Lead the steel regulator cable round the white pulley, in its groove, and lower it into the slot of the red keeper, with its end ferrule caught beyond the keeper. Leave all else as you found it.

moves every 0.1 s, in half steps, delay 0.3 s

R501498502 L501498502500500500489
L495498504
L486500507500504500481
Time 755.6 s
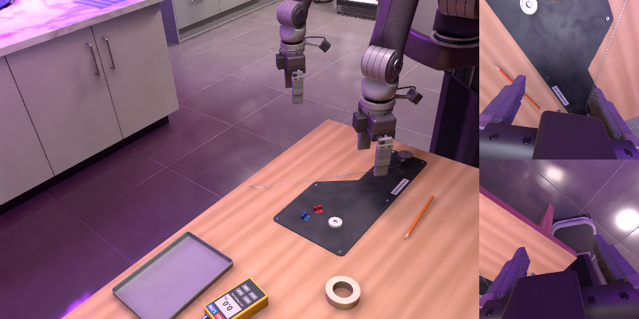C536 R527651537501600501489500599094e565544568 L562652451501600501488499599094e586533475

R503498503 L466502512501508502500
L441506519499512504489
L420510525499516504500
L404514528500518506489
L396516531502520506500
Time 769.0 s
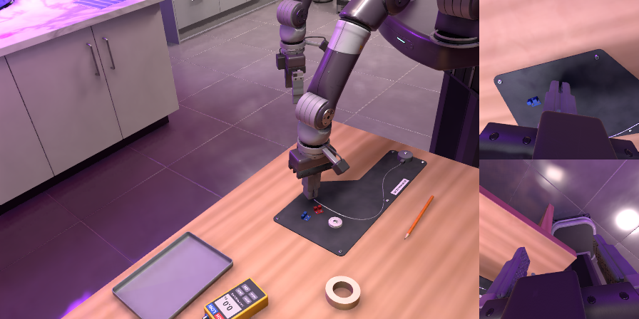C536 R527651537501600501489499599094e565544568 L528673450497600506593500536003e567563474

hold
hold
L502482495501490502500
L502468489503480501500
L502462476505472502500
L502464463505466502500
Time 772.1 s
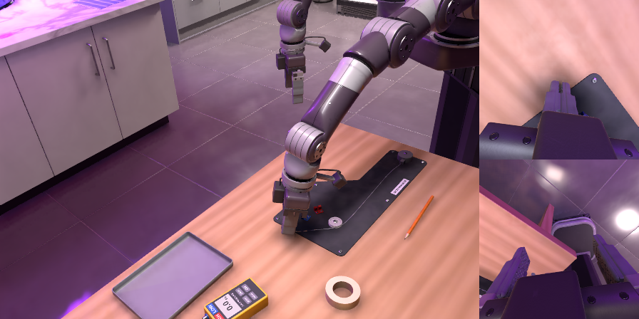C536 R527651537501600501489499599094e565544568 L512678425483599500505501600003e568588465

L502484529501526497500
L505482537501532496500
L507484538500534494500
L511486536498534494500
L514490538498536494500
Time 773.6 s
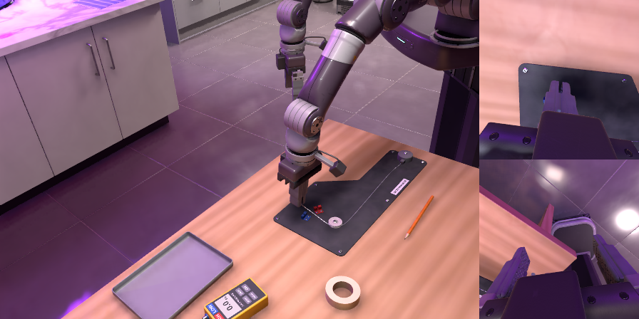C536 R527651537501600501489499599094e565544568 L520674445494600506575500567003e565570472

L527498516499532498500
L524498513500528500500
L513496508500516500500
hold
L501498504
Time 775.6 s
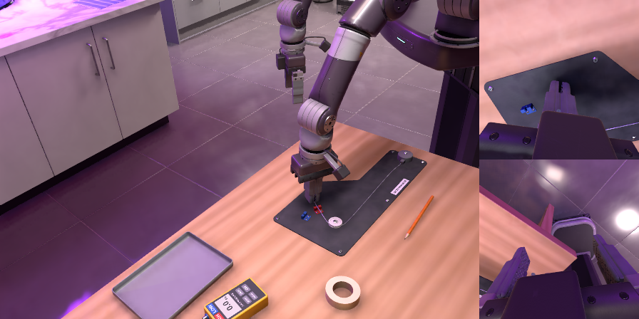C536 R527651537501600501489499599094e565544568 L529678451498600506594500535003e566566474

L505498490
L504498492
L502498495
hold
hold
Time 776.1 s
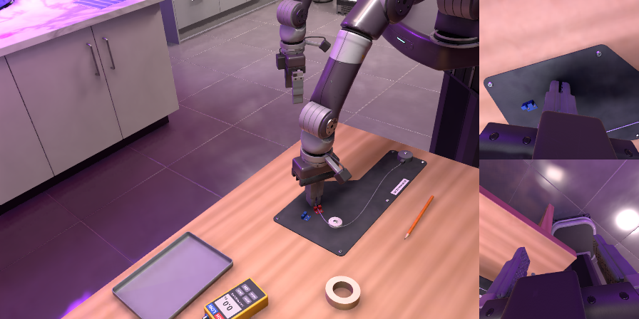C536 R527651537501600501489499599094e565544568 L529678448498600506594500535003e567567472

L503496501
hold
hold
hold
L501498504500500500519
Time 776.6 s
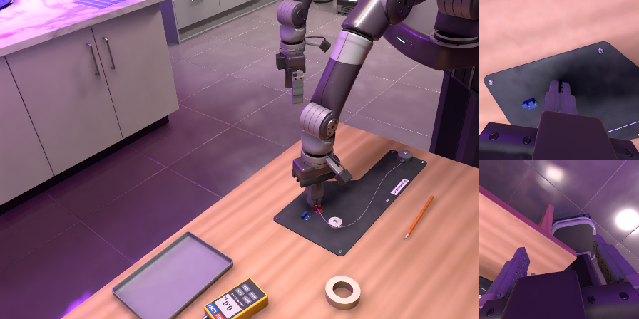C536 R527651537501600501489499599094e565544568 L529678448497600506594500535003e567567472

hold
hold
hold
L503490501
L501480504
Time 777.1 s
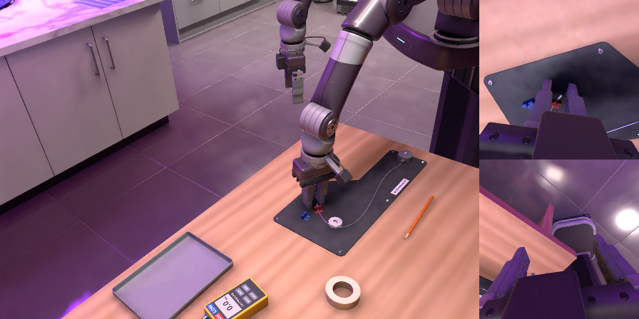C536 R527651537501600501489499599094e565544568 L529678448498600506594500535022e567568472

L503462508500500500527
L507440508
L512422510500500500540
Re499504498 L517414513500500500530e517424511
L520424514500500500526
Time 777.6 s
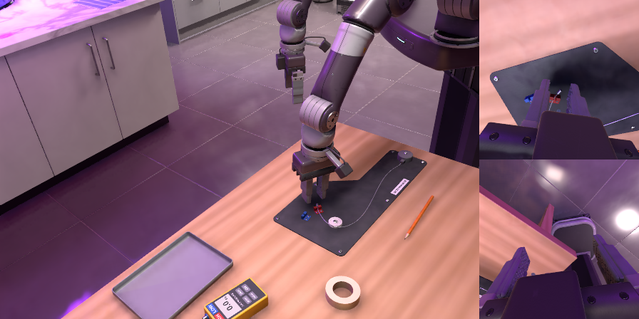C536 R527651537501600501489499599094e565544568 L530673448497600506594500535043e568564473

L517442513
L512464510501500497500
L506482506
hold
hold
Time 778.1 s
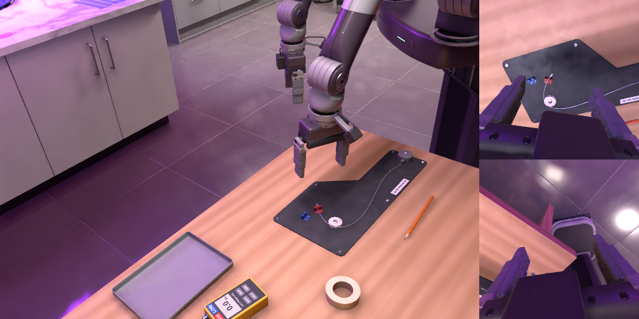C536 R527651537501600501489499599094e565544568 L533655451497600506593501536094e573546476

hold
hold
hold
hold
hold
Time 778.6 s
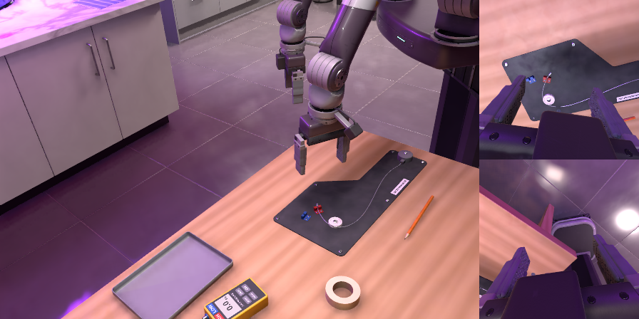C536 R527651537501600501489499599094e565544568 L534653451498600506593500536094e573544477

hold
hold
hold
hold
hold
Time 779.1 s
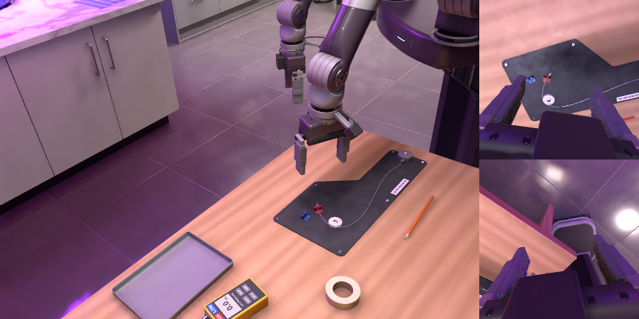C536 R527651537501600501489499599094e565544568 L534653451498600506593500536094e573544477

done
